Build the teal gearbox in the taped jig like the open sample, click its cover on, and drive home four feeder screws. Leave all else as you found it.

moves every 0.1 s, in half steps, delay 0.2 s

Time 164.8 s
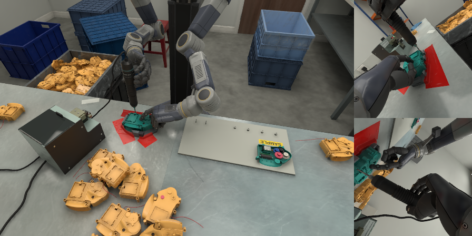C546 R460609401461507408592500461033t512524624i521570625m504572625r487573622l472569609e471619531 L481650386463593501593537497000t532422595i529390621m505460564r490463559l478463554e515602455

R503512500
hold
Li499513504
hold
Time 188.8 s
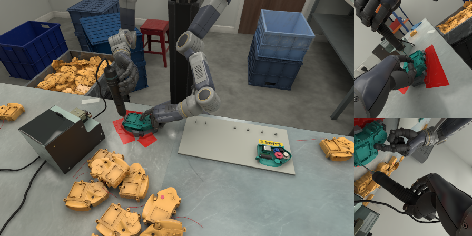C546 R451606388461511408592507462035t520522625i522573626m503571626r487570621l473567609e437622515 L481650386463593501593537497000t532422595i529390621m505460564r490463559l478463554e515602455

Li498512504
Rl500504500
Rl500504500
Rl500504500
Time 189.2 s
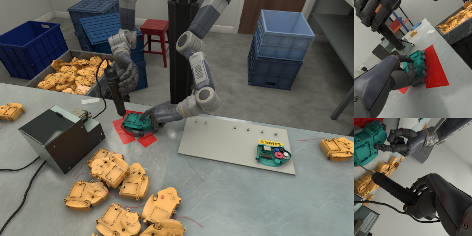C546 R451606388461511408592507462036t520521625i522573626m503572626r487570621l473570609e437622515 L481650386463593501593537497000t532422595i529390621m505460564r490463559l478463554e515602455

Ri499496499l500504500
hold
hold
Li499512503
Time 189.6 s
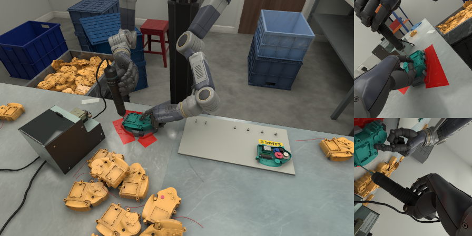C546 R451606388461511408592507462037t520521625i522574626m503572626r487570621l473575609e437622515 L481650386463593501593537496000t532422595i528390622m505460564r490463559l478463554e515602455

hold
hold
R500498500501500504500
R500500500502500506500
R500500500502500506500
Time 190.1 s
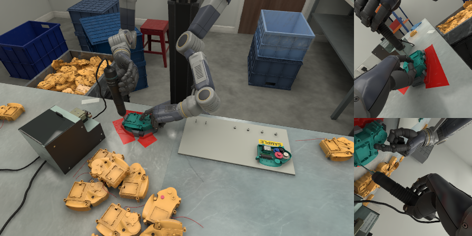C546 R451606388461511408592507462037t520521625i522574626m503572626r487570621l473576609e436622515 L481650386463593501593537496000t532422595i528390621m505460564r490463559l478463554e515602455

R498502501
hold
Li500512504
hold
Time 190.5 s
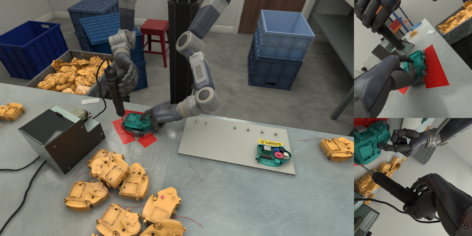C546 R451607388461511409592511462037t520521625i522574626m503572626r487570621l473576609e436622515 L481650386463593501593537496000t532422595i528390621m505460564r490463559l478463554e515602455

hold
R500500500
hold
R500502503
R500504503 Li499513504
hold
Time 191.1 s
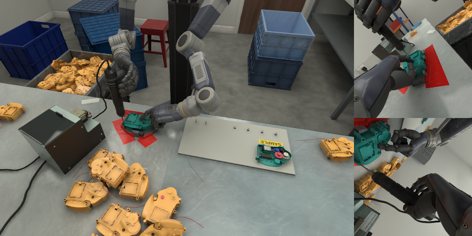C546 R451607388461511409592511462037t520522625i522574626m503572626r487570621l473576609e436622515 L481650386463593501593537497000t532422595i529390621m505460564r490463559l478463554e515602455

hold
hold
R501506502t496511498i499494499m501496499r501499500l500492500
R501512502t497521495i499488498m501493498r501498500
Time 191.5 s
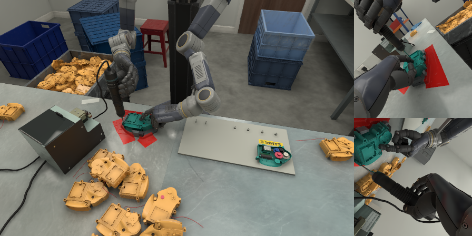C546 R451608388461511409592511462037t520522625i522574626m503572626r487570621l473576609e436622515 L481650386463593501593537497000t532422595i529390621m505460564r490463559l478463554e515602455

R501510502t498530491i499484496m501490497r501496499 Li498513504
R500508500t500529491
R500508500m501490497r500495499
Rt502528490l500498500 Li499513503
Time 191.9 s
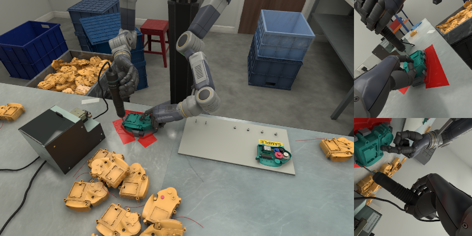C546 R451609388461510409592510462032t518524625i521571625m504571626r487570622l473569609e437622516 L481650386463593501593537497000t532422595i529390621m505460564r490463559l478463554e515602455

Ri500487497
hold
hold
R503500500t502523494i500490498m500492498
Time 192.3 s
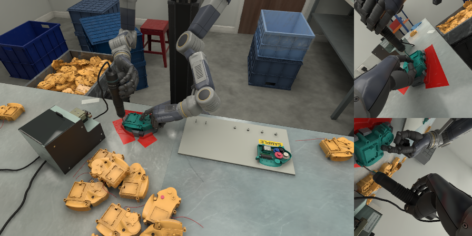C546 R450609388461510409592510462032t518524624i521571625m504570626r487570622l472568609e437622516 L481650386463593501593537497000t532422595i528390621m505460564r490463559l478463554e515602455

R503494500t502520495i500492498m500494498
Rt502517496i500493499r501496499 Li500513504
R501494502t501515496i500494499r500497499
R502488503t501514497i500495499m500495499
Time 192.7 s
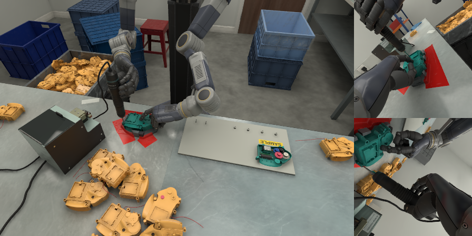C546 R451609388461511409592511462033t519523624i521571625m504570626r487570622l472568609e436622515 L481650386463593501593537497000t532422595i529390621m505460564r490463559l478463554e515602455

R501478502t500513497i500495499m500496499
R501470502i500495499r500499500
R501466502t498512498
R496464501
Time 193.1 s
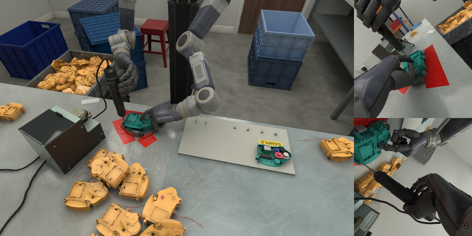C546 R451606388461511409592511462034t521523624i521573625m504570626r487569621l473567609e435622514 L481650386463593501593537497000t532422595i529390621m505460564r490463559l478463554e515602455

R490462500t497511498m500496499
R478458500i500495499
R466456500 Li498513504
R451458500
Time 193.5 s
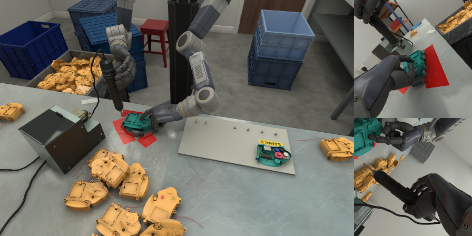C546 R449598388461511409592511462035t521522625i521573625m504571626r487569621l473567609e431621511 L481650386463593501593537497000t532422595i529390621m505460564r490463559l478463554e515602455

R440458498m500496499
R437460498
R437466498
R442472497501500502500
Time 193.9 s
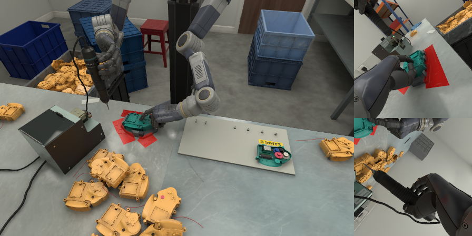C546 R438589387461511409592511462035t521522625i522573625m504571626r487569622l473567609e421617507 L481650386463593501593537497000t532422595i529390621m505460564r490463559l478463554e515602455

R450480498
R463494499 Li499512505
R474508498498500501500
R490514500
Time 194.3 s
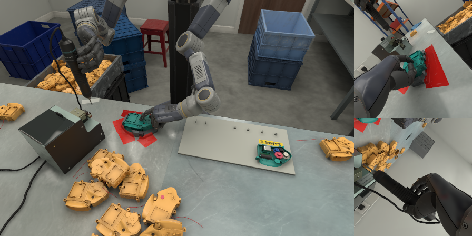C546 R425584386461511409592511462035t521522625i522573625m504571626r487569622l473567609e410612506 L481650386463593501593537496000t532422595i529390621m505460564r490463559l478463554e515602455

R498514501 Li499515504
R501508502 Li499516504
hold
Li499513503
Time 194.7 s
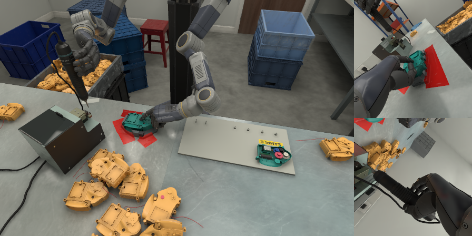C546 R423587386461511408592511463035t521522625i522573625m504571626r487569622l473567609e409612508 L481650386463593501593537497000t532422595i529391622m505460564r490463559l478463554e515602455

hold
Li499510503
Rt496511498l500504500
Rt497508498i500496499m500497499 Li499511503
Rl500504500 Li499511503
Rl500504500
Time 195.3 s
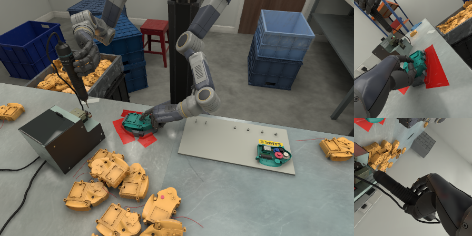C546 R423587386461511408592511462035t521522625i522573625m504571626r487569622l473568609e410612509 L481650386463593501593537497000t532422595i529390622m505460564r490463559l478463554e515602455

Rt498510499i500496500l500504500
Rl500504500
Ri500497500l500503500
hold
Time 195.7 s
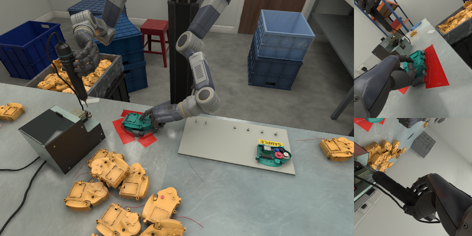C546 R423587386461511408592511462037t520521625i522574625m503571626r487569622l473573609e410612509 L481650386463593501593537497000t532422595i529390621m505460564r490463559l478463554e515602455

hold
hold
R498508501
R496518501
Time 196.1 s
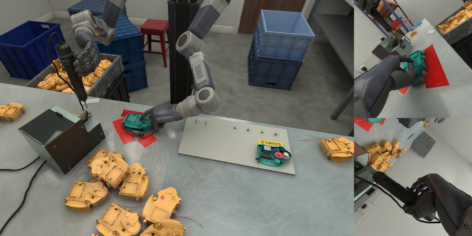C546 R423587386461511408592511462037t520521625i522575626m503572626r487569622l473576609e410612509 L481650386463593501593537497000t532422595i529390621m505460564r490463559l478463554e515602455

R497518502
R501516502
hold
Li498512503
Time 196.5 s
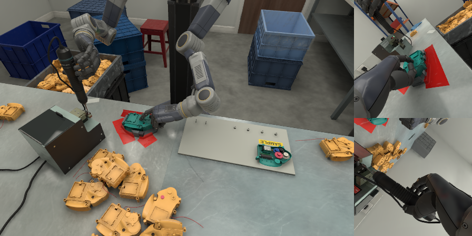C546 R422590386461510408592511462037t520521625i522575626m503572626r487569622l473576609e411613510 L481650386463593501593537497000t532422595i529390621m505460564r490463559l478463554e515602455

R501498502
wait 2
R501500502 Li499512504
R501502502
R501504502
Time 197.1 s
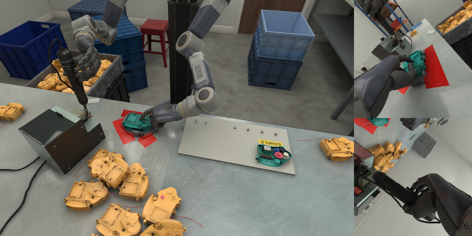C546 R422591386461511408592511462037t520521625i522575626m503572626r487569622l473576609e411613511 L481650386463593501593537496000t532422595i528390621m505460564r490463559l478463554e515602455

R501504502
R501502502
hold
R500496500
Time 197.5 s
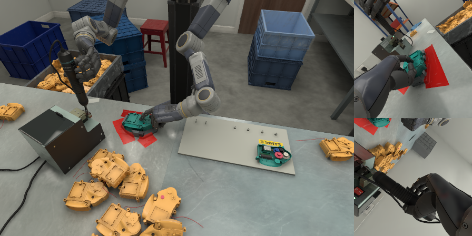C546 R422592387461511408592511462037t520521625i522575626m503572626r487569622l473576609e412613511 L481650386463593501593537496000t532422595i528390621m505460564r490463559l478463554e515602455

R500492500
R501486502
R504480502
R503478500
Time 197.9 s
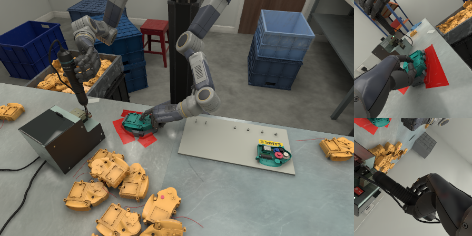C546 R422592386461511408592511462037t520521625i522575626m503572626r487569622l473576609e412613511 L481650386463593501593537496000t532422595i529390621m505460564r490463559l478463554e515602455

R503478500 Li499513504
R503474500
R510474500
R527482500
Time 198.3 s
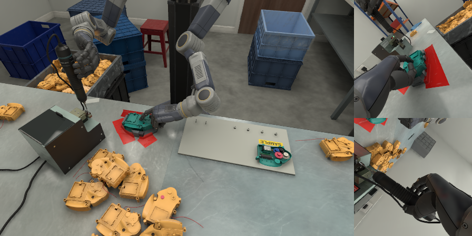C546 R422588387461511408592511462037t520521625i522575626m503572626r487569622l473576609e410612509 L481650386463593501593537496000t532422595i529390621m505460564r490463559l478463554e515602455

R545494498
R561506496
R571516497501500502500
R575520496 Li500512504
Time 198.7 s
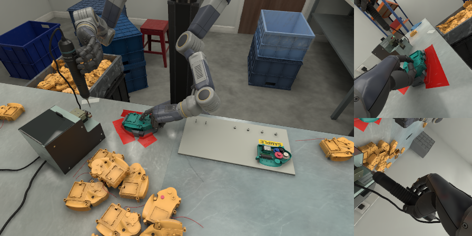C546 R427584386461511408592511462037t520521625i522575626m503572626r487569622l473576609e411612506 L481650386463593501593537497000t532422595i529390621m505460564r490463559l478463554e515602455

R580522495
R583522496503498500500
R583524496 Li499513504
R575524496
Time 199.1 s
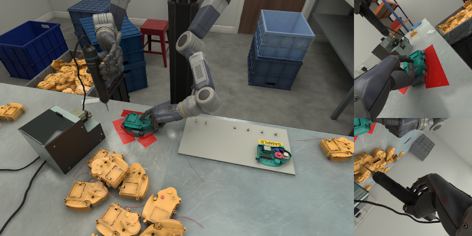C546 R443589385461511409592512462037t520521625i522575626m503572626r487569622l473576609e420617503 L481650386463593501593537497000t532422595i529390621m505460564r490463559l478463554e515602455

R567524497
R555528498
R542532500
R524532500501500502500
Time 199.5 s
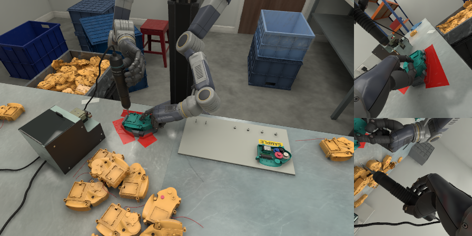C546 R460595384462512408592513463037t520522625i522575626m503572626r487569622l473576609e428619500 L481650386463593501593537497000t532422595i529390621m505460564r490463559l478463554e515602455

R510528500
R503524500 Li498513504
R501516502
hold
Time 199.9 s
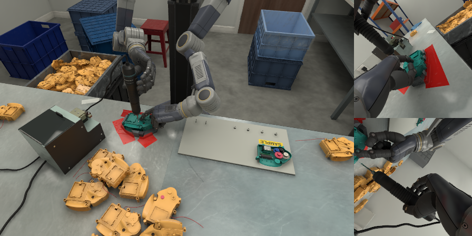C546 R466602384461513409592514463037t520522625i522575626m503572626r487569622l473576609e433621502 L481650386463593501593537497000t532422595i529390621m505460564r490463559l478463554e515602455

Li499514504
hold
hold
hold
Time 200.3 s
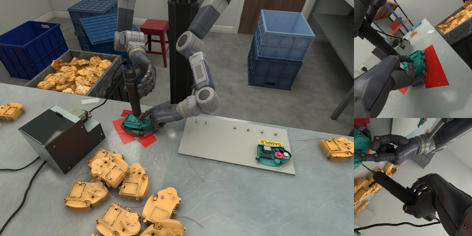C546 R466604384462512409592514463037t520522625i522575626m503572626r487569622l473576609e434621504 L481650386463593501593537497000t532422595i529390621m505460564r490463559l478463554e515602455

R500502500
R497506500
R498508501 Li499513503
R501508502
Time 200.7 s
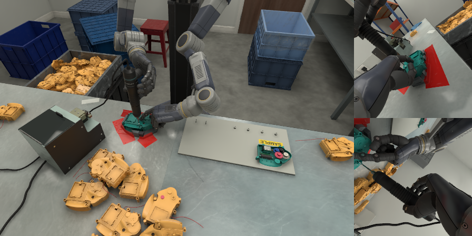C546 R466604383462512409592514463037t520522625i522575626m503572626r487569622l473576609e434621504 L481650386463593501593537497000t532422595i529390621m505460564r490463559l478463554e515602455

R501508502
R500506500
R500506500 Li498514504
R501506502
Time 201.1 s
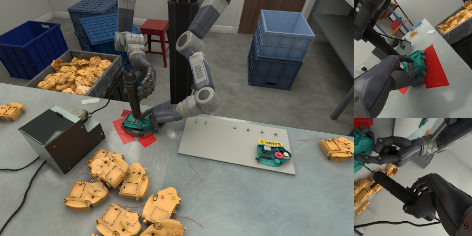C546 R466606383462513409592514463037t520522625i522575626m503572626r487569622l473576609e434621505 L481650386463593501593537497000t532422595i529390621m505460564r490463559l478463554e515602455

R501504502
hold
Li499514504
hold
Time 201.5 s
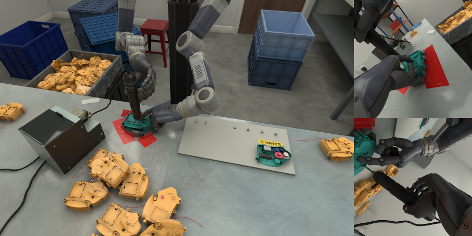C546 R466608383462512409592514463037t520522625i522575626m503572626r487569622l473576609e435622506 L481650386463593501593537496000t532422595i528390621m505460564r490463559l478463554e515602455

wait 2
R502500499
hold
R500498500 Li499515505
hold
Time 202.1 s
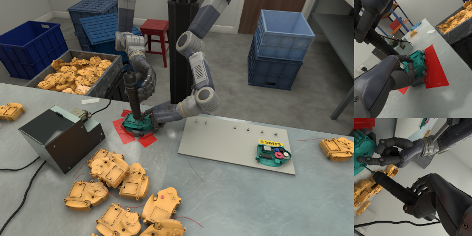C546 R466608383462512408592514463037t520522625i522575626m503572626r487569622l473576609e435622505 L481650386463593501593537497000t532422595i529390621m505460564r490463559l478463554e515602455

Li499514505
R501500502t495507498m501497499l500496500
R501506502t496518495i499491498m501495498r501498500l500492500
R500512500t498528492i499486497m501492498r501497499 Li499513504
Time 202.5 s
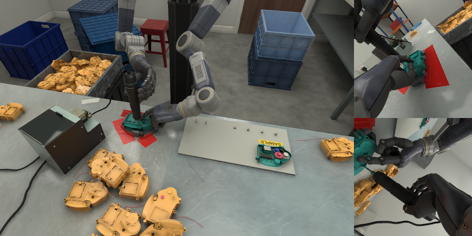C546 R466608383462513409592514463037t520522625i522575626m503572626r487569622l472576609e434621505 L481650386463593501593537497000t532422595i529390622m505460564r490463559l478463554e515602455

R498514501t500531490i499485496m500490497r501496499
R500512503t501528491i500487497r500494498
R501510502l500498500 Li499512503
Rt502528491r500495499
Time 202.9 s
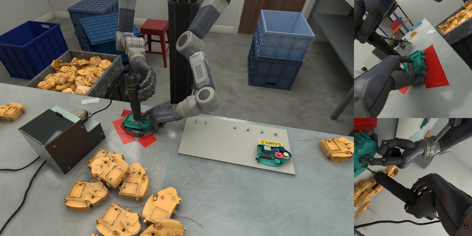C546 R466609383462512408592514463032t518524624i520572625m504571625r487570622l472569609e435622506 L481650386463593501593537497000t532422595i529390622m505460564r490463559l478463554e515602455

hold
Li499514503
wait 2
R500500500t503526492i500490498m501493498
R500494500t503522494i500492499m501494498r501496499l501500500 Li499514504
Rt502518495i500494499
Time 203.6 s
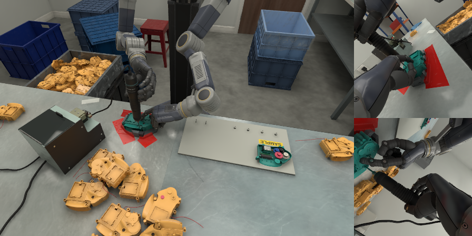C546 R466609383462512408592514463032t518524625i521571625m503570625r487569622l472568609e435622506 L481650386463593501593537497000t532422595i528391621m505460564r490463559l478463554e515602455

R503494500t501516496i500495499m500495499r500497499
R504486502t500514497m500496499
R502474503t500513497i500496499
R501466502t499512498r500498500
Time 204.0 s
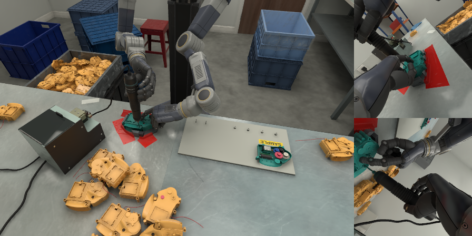C546 R466609383461513409592514463033t520524625i521572625m504571625r487569622l473569609e435622506 L481650386463593501593537497000t532422595i529391621m505460564r490463559l478463554e514602455

R498464501m500496499
R491458501499502498500t497511498
R481452504500502497500 Li499515505
R464450508502502496500
